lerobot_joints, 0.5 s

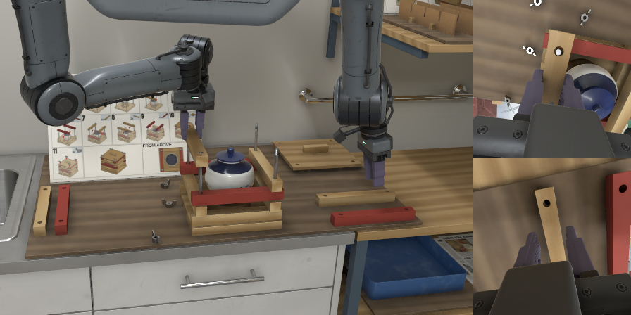R joints 13 8 11 64 12 -73 51, 488 -430 77, 4 -16 -99, -97 -25 0, 36. L joints 11 8 -51 99 40 -97 26, 411 44 207, 17 5 -98, 26 -97 0, 25. Torso joints 772. Base. Camera -885 -87 680, 92 1 -38, 3 -100 4
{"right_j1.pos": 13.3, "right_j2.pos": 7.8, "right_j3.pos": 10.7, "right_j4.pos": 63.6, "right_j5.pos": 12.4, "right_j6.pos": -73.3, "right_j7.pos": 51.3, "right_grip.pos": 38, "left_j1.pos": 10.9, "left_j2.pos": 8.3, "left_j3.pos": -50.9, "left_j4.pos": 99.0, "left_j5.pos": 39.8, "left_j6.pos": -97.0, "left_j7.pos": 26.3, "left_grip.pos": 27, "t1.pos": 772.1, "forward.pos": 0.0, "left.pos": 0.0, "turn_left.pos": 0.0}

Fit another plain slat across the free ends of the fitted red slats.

{"right_j1.pos": 16.7, "right_j2.pos": 7.6, "right_j3.pos": 11.0, "right_j4.pos": 52.4, "right_j5.pos": 11.4, "right_j6.pos": -64.9, "right_j7.pos": 51.8, "right_grip.pos": 38, "left_j1.pos": 5.1, "left_j2.pos": 2.3, "left_j3.pos": -43.7, "left_j4.pos": 88.5, "left_j5.pos": 36.7, "left_j6.pos": -84.2, "left_j7.pos": 22.2, "left_grip.pos": 0, "t1.pos": 772.1, "forward.pos": 0.1, "left.pos": 0.0, "turn_left.pos": 0.0}
